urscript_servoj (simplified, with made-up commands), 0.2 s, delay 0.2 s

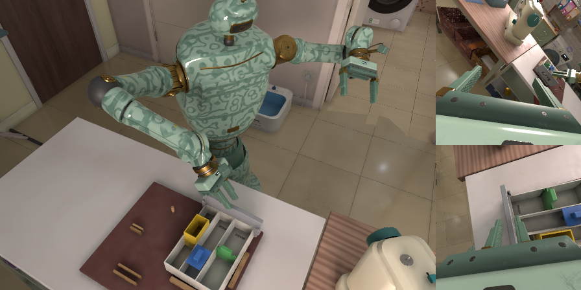R joints -33 131 41 108 -85 41 3, 587 -229 128, 48 33 -81, 57 -82 0, 26. L joints 51 72 0 131 113 -87 -113, 483 290 263, 73 -44 -53, -29 -89 35, 110. Torso joints 245. Base. Camera 1062 -475 921, -63 28 -72, 42 91 -2
right: servoj([-0.5837, 2.2883, 0.7084, 1.8856, -1.4906, 0.7241, 0.0441])
right: rq_move(195)
left: servoj([0.8823, 1.2644, -0.0063, 2.2787, 1.9743, -1.5183, -1.9701])
left: rq_move(0)
set_torso([0.245])
set_base([0.000, 0.000, 0.0000])

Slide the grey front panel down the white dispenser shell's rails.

right: servoj([-0.5901, 2.2617, 0.7230, 1.9014, -1.5212, 0.7427, 0.0479])
right: rq_move(255)
left: servoj([0.8822, 1.2643, -0.0070, 2.2800, 1.9733, -1.5183, -1.9690])
set_base([0.000, 0.000, 0.0001])
